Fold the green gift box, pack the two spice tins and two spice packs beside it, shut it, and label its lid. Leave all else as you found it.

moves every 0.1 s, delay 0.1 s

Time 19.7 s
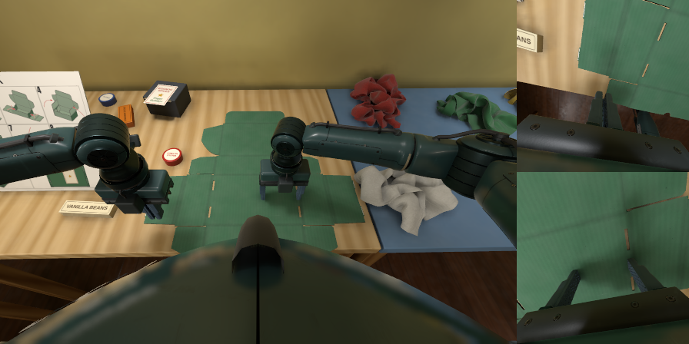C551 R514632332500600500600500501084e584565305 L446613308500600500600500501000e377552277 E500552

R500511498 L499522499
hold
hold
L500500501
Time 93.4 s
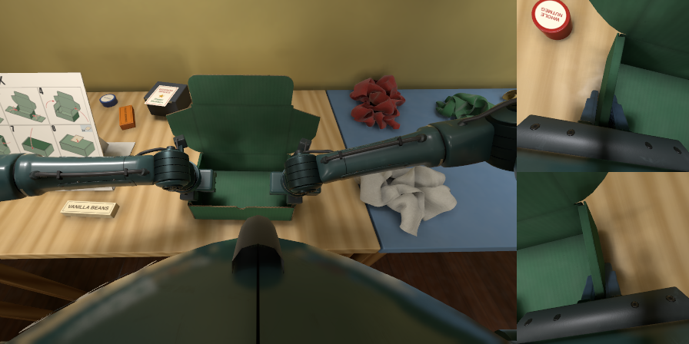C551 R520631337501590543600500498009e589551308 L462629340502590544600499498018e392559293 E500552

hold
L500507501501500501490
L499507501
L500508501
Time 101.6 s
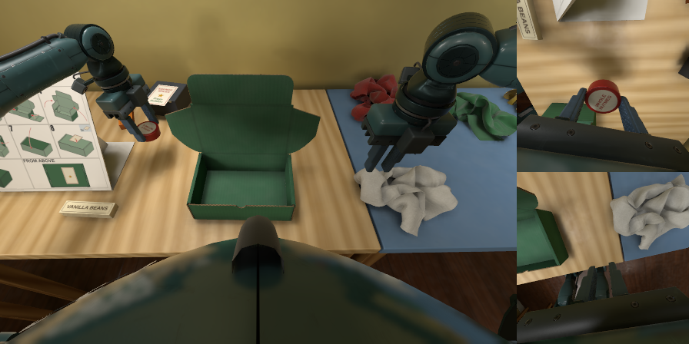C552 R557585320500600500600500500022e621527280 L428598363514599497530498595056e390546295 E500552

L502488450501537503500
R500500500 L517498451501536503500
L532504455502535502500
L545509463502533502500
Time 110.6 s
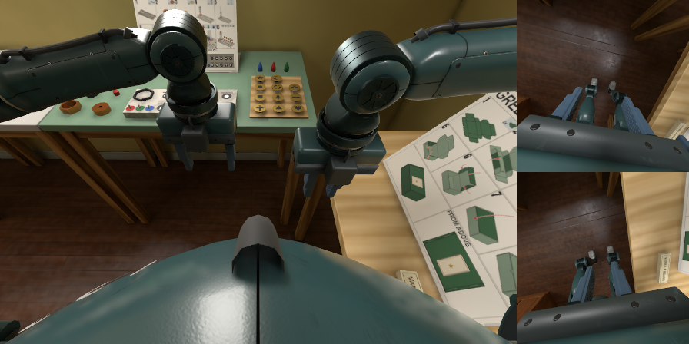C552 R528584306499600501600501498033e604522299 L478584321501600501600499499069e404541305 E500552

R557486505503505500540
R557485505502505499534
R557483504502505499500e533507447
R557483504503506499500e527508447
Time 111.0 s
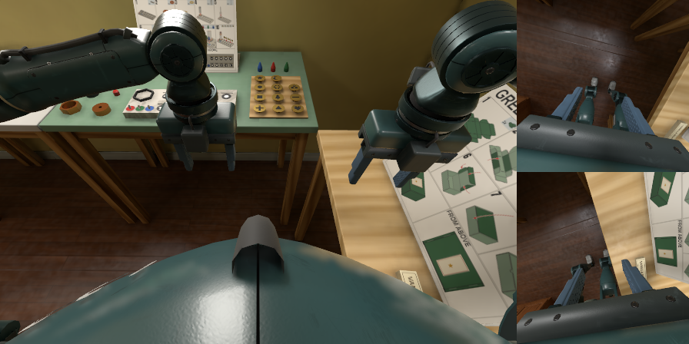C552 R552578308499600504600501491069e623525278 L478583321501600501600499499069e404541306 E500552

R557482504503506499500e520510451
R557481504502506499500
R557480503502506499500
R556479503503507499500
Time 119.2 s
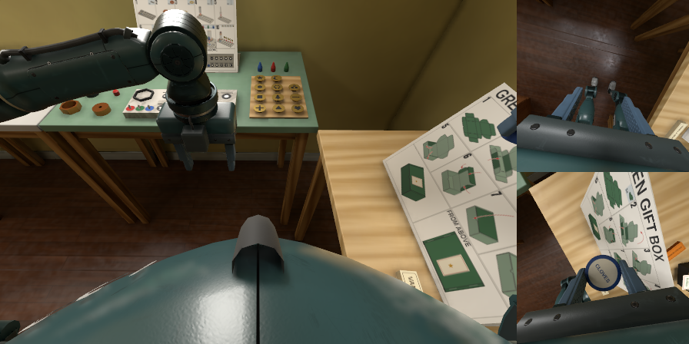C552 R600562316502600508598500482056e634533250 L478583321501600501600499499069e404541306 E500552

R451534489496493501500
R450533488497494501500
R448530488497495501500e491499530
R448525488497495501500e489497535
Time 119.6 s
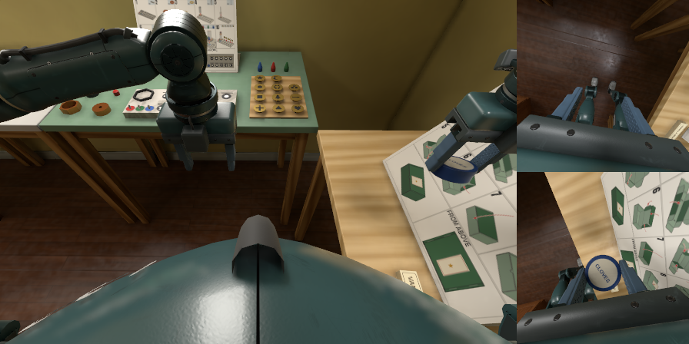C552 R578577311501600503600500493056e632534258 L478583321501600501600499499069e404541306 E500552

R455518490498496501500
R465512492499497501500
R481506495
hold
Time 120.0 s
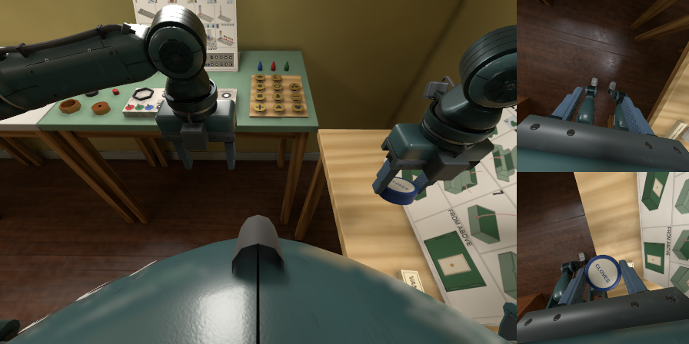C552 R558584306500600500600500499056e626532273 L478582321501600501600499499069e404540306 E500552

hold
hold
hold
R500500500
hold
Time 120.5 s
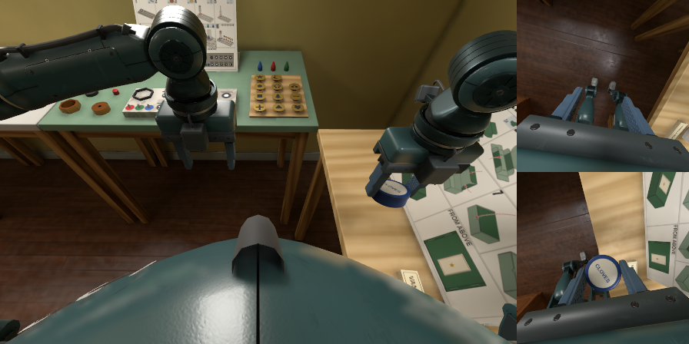C552 R557585306499600500600501499056e626532274 L478583321501600501600499499069e404540306 E500552

R501499500
hold
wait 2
B500500498
B499501492
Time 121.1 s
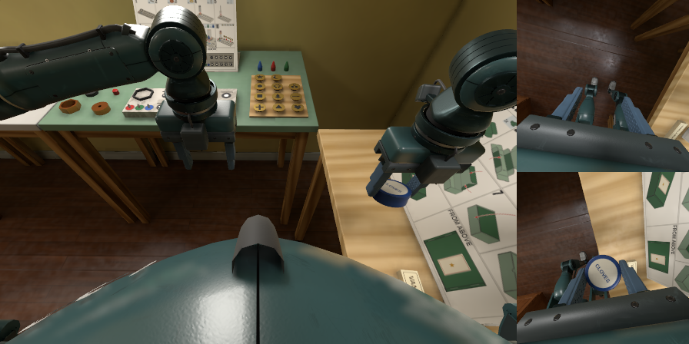C552 R557585306499600500600501499056e626532274 L478583321501600501600499499069e404540306 E500552

B497502484
B496502476
B495503468
B494504460
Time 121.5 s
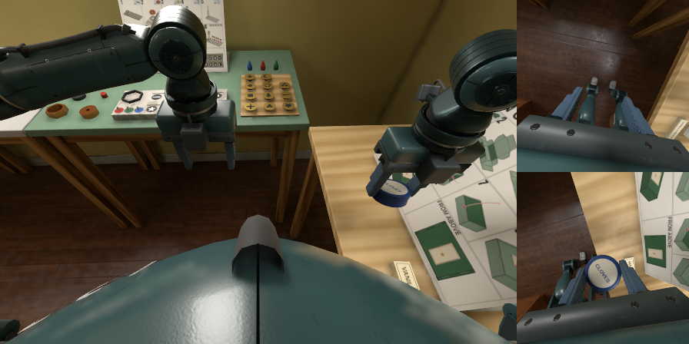C552 R557585306499600500600501499056e626532275 L478582321501600501600499499069e404540305 E500552

B493505453
B492506447
B491506441
B491507435
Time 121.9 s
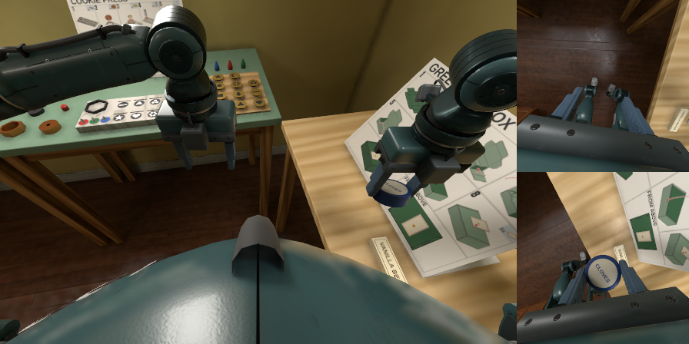C552 R557585306499600500600501499056e625532277 L478583321501600501600499499069e403540304 E500552

B490507429
B489508425
B489508423
B489509421
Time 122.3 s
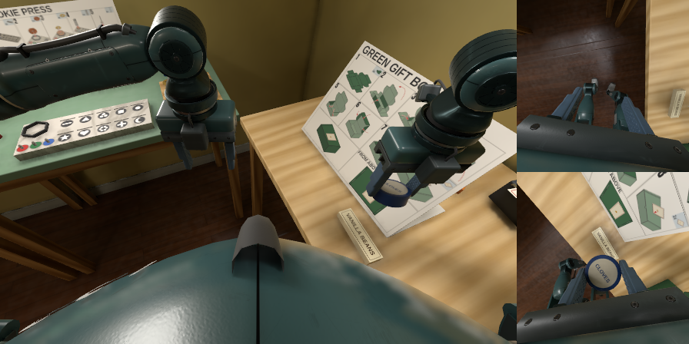C552 R557585306499600500600501499056e625532278 L478583321501600501600499499069e402540303 E500552

B488509419
B488509419
B488508419
B488508420
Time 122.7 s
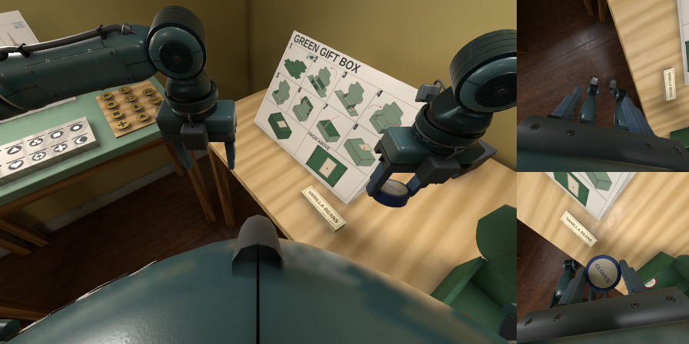C552 R557585306499600500600501499056e625532278 L478582321501600501600499499069e402540303 E500552

B489508422
B489508424
B490508428
B490507433
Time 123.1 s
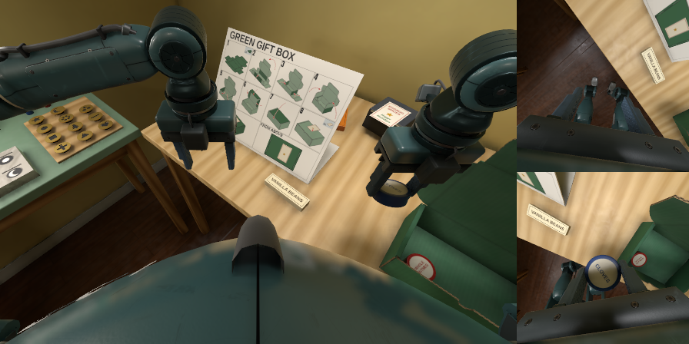C552 R557585306499600500600501499056e625532278 L478583321501600501600499499069e403540304 E500552

B491507438
B492506444
B493505450
B493504456
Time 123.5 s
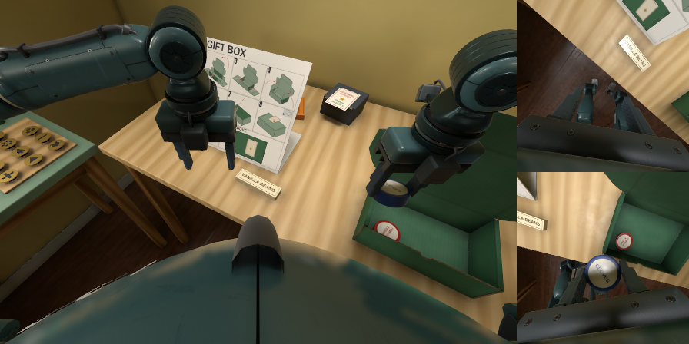C552 R557585306499600500600501499056e625532276 L478582321501600501600499499069e403540304 E500552

B494504464
B496503472
B497502480
B498501488
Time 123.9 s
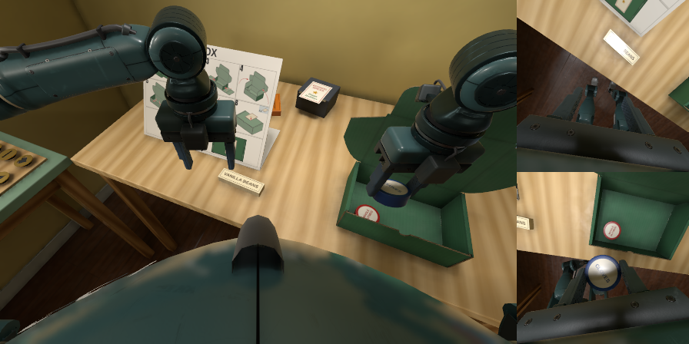C551 R557585306499600500600501499056e626532275 L478582321501600501600499499069e404540305 E500552

hold
hold
hold
hold
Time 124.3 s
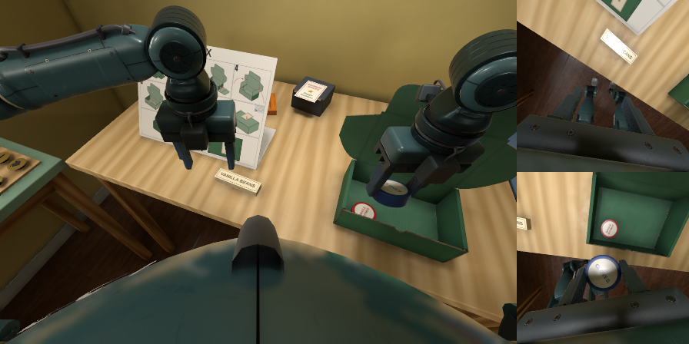C552 R557585306499600500600501499056e626532273 L478583321501600501600499499069e404540306 E500552

hold
R509508510502503500500 L500497486
R518517522504508500500 L500496472
R522522530509517499500 L501498466
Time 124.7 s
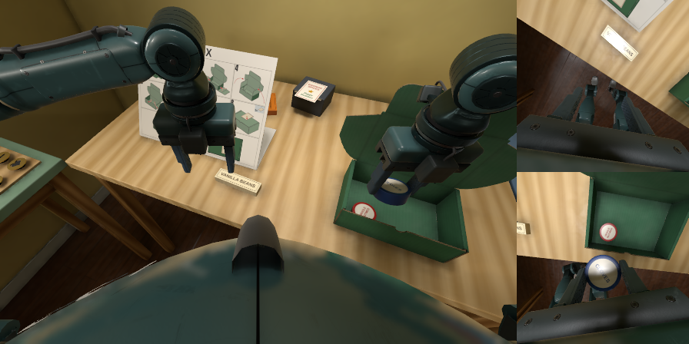C552 R560587309499600502600501496056e627533273 L478582317501600501600499499069e404540305 E500552

R522524536513524497500 L501500468
R521525544512522497500 L500501481
R519527548508516498500
R514537535505509499500 L500500500
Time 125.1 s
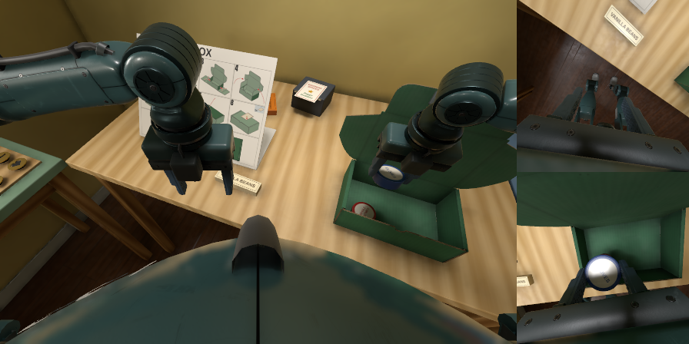C551 R569598326506598517594500467056e627537271 L478582306501600501600499499069e403540305 E500552

R507547518503504499500e494512510 L500500500
R502550506
R500548502
R500539500
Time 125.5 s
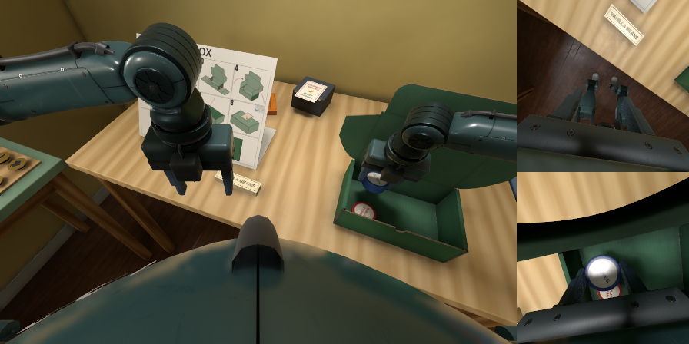C552 R572618333508598519592500461056e624542276 L478582306501600501600499499069e403540305 E500552

R499526500
R499513499
hold
hold
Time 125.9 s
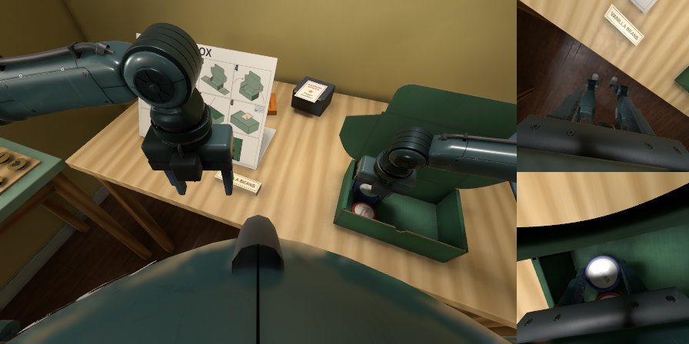C552 R572628333508598520592501461056e623547278 L478582306501600501600499499069e403540305 E500552

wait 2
R500499500500500500513
R500497500
R500490500
R500480500
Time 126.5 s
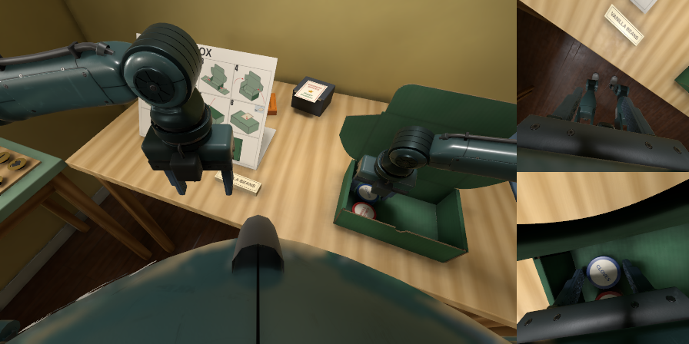C552 R572627333508598520592501461069e623547278 L478582306501600501600499499069e403540305 E500552

R500467500
R499456499500499500500e505481495
R492452498499496500500
R482455496498492500500
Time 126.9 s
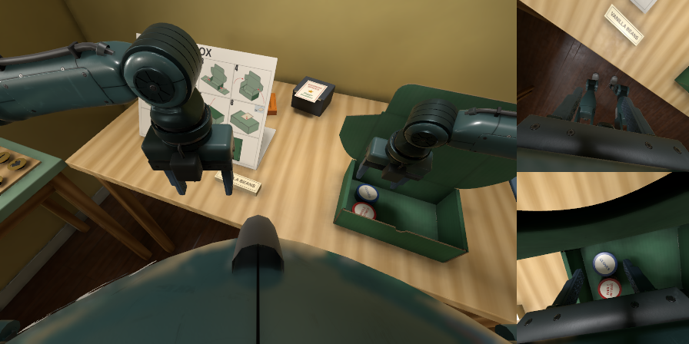C552 R571611333507598520593501462069e625542276 L478582306501600501600499499069e403540305 E500552

R465469495497482500500
R450484494496473501500
R442495497496469501500
R440500502496466500500e467499540
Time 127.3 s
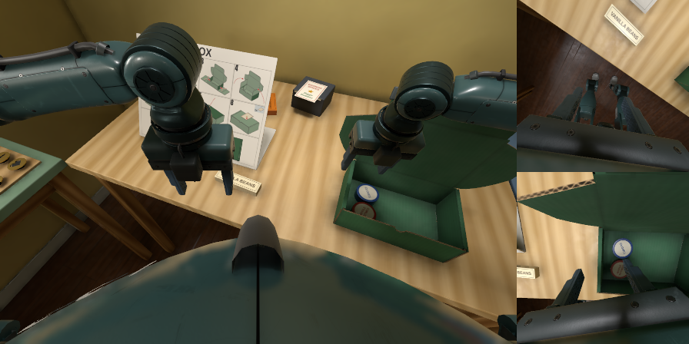C552 R554599331501599517600500493069e621538282 L478582306501600501600499499069e403540305 E500552

R441506506495466499500e461499541
R442510510495466499500
R443514513496468499500
R444517514497469499500
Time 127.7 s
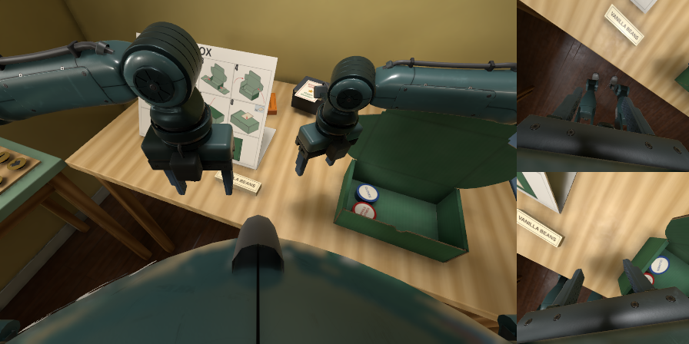C552 R528602334496600508590500543069e604538300 L478582306501600501600499499069e403540305 E500552

R446520514497471498500
R446520514498473498500e441509522
R445520513499475498500
R447520512499477498500
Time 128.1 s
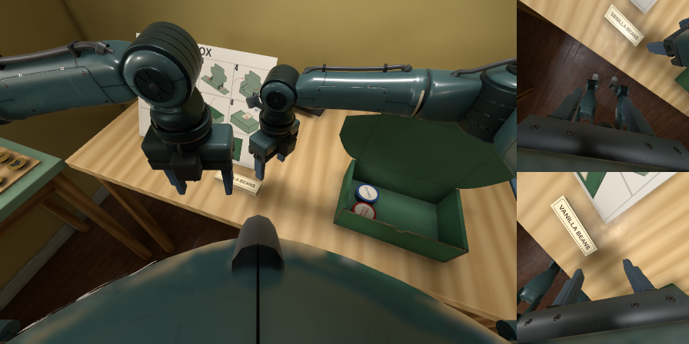C552 R504611340497600502564501577069e579543312 L478582306501600501600499499069e403540305 E500552

R456517510499481498500
R466512507500486498500
R482507504500493499500
R495503502
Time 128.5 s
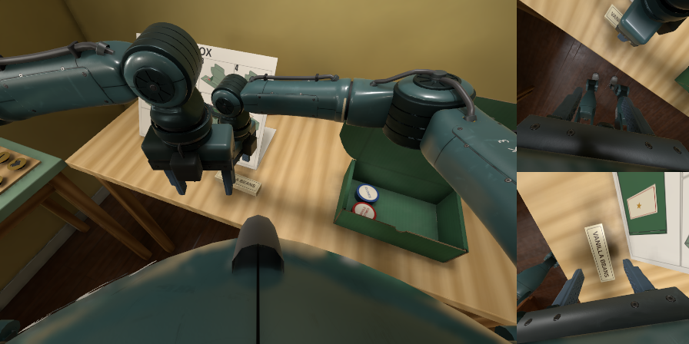C552 R486617343500600499542501591069e556548315 L478582306501600501600499499069e403540305 E500552

hold
hold
hold
hold
R501506500500500500494
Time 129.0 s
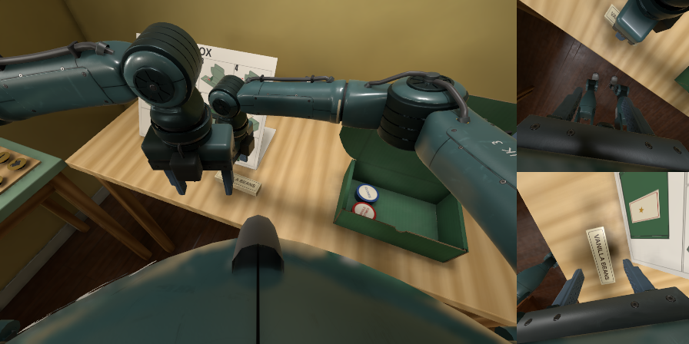C552 R485617343500600499542501591069e554548315 L478582306501600501600499499069e403540305 E500552

R500512499
R500515498
R500516499
R500519500e498506498
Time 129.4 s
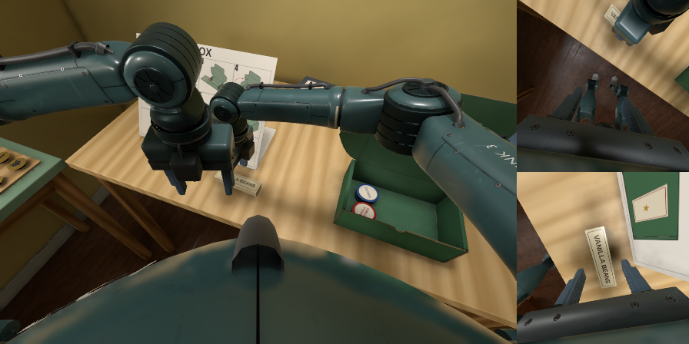C552 R485622343500600499542501591063e554551314 L478582306501600501600499499069e403540305 E500552

R500521500
R500513500
R500504500
hold
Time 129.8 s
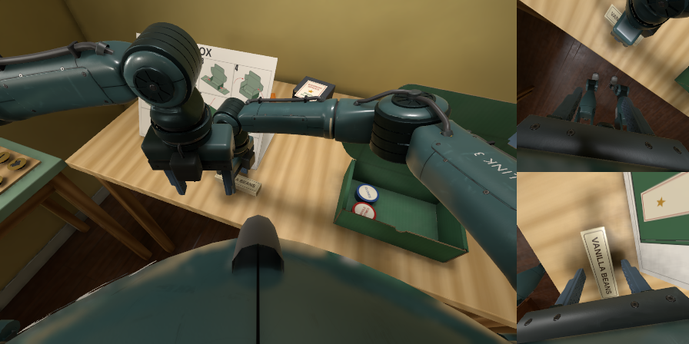C552 R486629343500600499542501591063e552554314 L478582306501600501600499499069e403540305 E500552

hold
R500501500500500500468
hold
R500501500
R500501500
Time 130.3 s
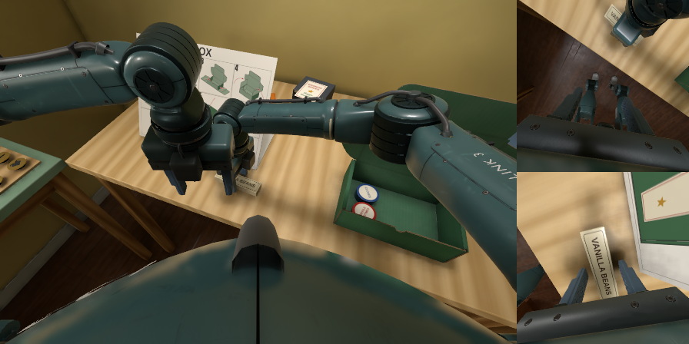C552 R486629343500600499542501591050e552554314 L478582306501600501600499499069e403540305 E500552

R500501500
R500500500
R500492500
R502482499500501500496
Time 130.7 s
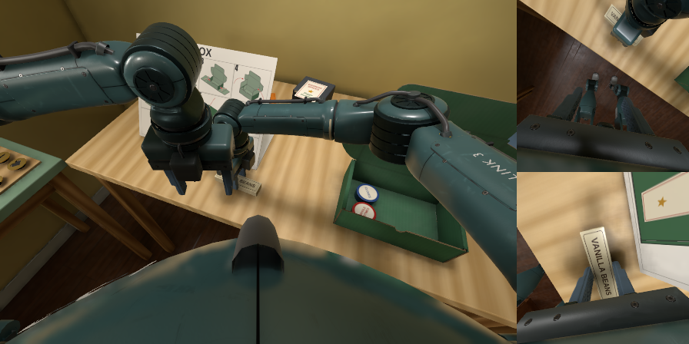C552 R486629343500600499542501591034e552554314 L478582306501600501600499499069e403540305 E500552

R512472497501507500500
R525468495500514500500
R537468489500520500500
R544470483499524500500e551480496
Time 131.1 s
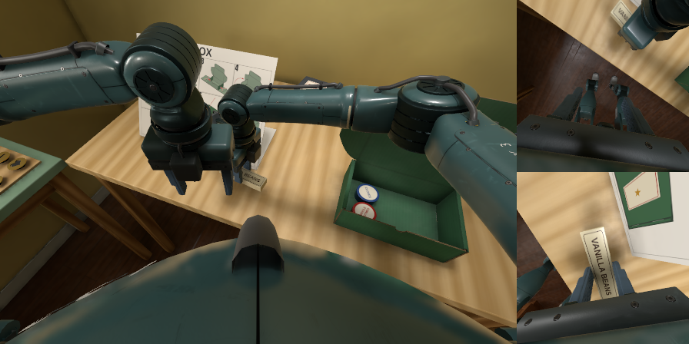C552 R491619341500600500551500586034e561548315 L478582306501600501600499499069e403540305 E500552

R547472479499524500500
R548474476499524500500
R549477475500524500500
R550480475499523500500
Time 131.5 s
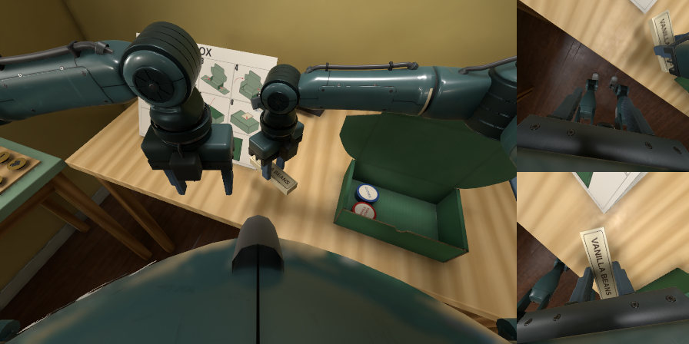C552 R511606333499600500578501562034e583541311 L478582306501600501600499499069e403540305 E500552

R551483477499522500500e548488473
R552485478499522499500
R554489479499522499500
R556493481499521500500
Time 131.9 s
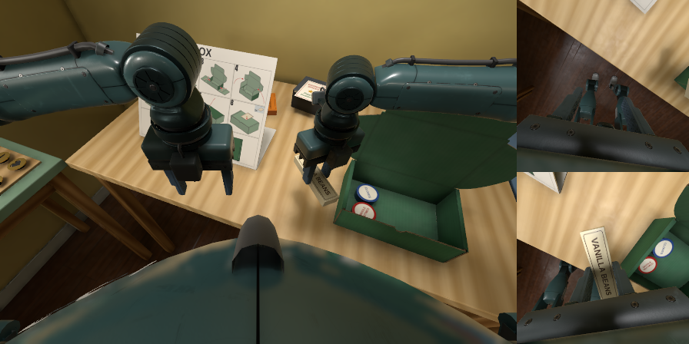C552 R533598323499600501595501532034e605536299 L478582306501600501600499499069e403540305 E500552

R557495485499520500500
R557498487500520500500
R557501490500519500500
R558504492499518499500
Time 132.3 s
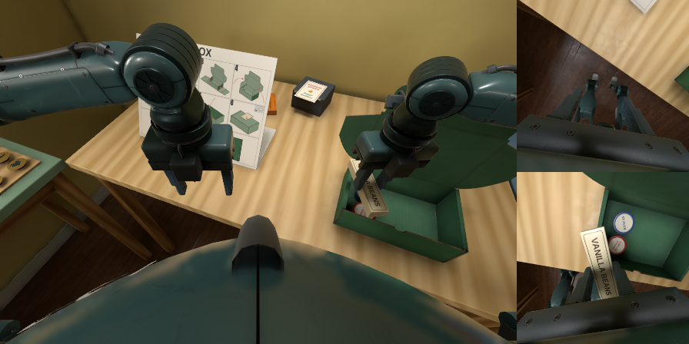C552 R558596316499600501600501501034e624536277 L478582306501600501600499499069e403540305 E500552

R558507495499518499500
R558510498500517500500
R555514501500515500500
R550519502500513499500
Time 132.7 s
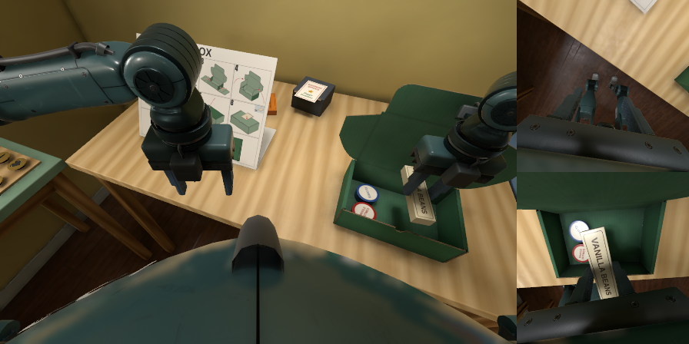C552 R584599313499600500597501474034e633537255 L478582306501600501600499499069e403540305 E500552

R532531502500509499500
R514543501
R503547501
R500544501
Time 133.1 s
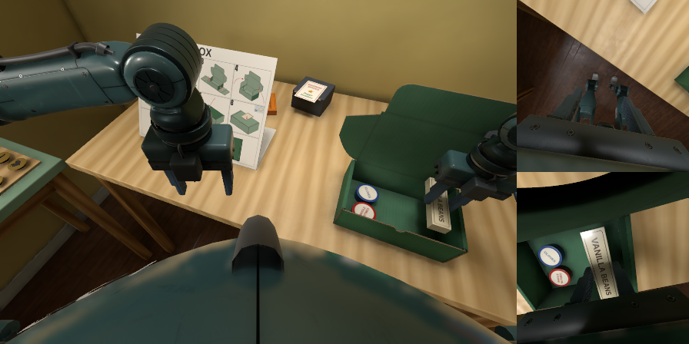C552 R598612314499600500592500462034e634539249 L478582306501600501600499499069e403540305 E500552

R500534500e499503511
R500524500501501500500
R500511501
hold
